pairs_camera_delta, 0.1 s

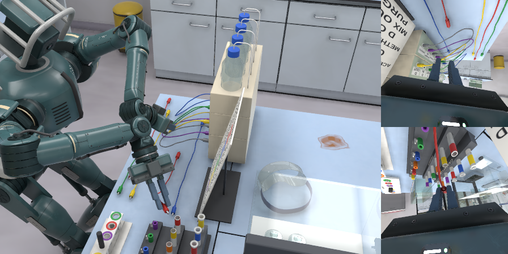R -72 202 1127, 34 94 -4, 89 -31 35, 12. L -71 -5 1405, 46 20 87, -76 -41 50, 19. Base. Camera 1048, 0 -77 -64

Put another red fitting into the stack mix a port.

R: position x=+0 y=+0 z=+0 grip=-12 | L: position x=+10 y=+13 z=+10 rotation rx=+0.0 ry=-6.9 rz=-5.7 | base forward=+0 left=+0 turn_left=+0.0
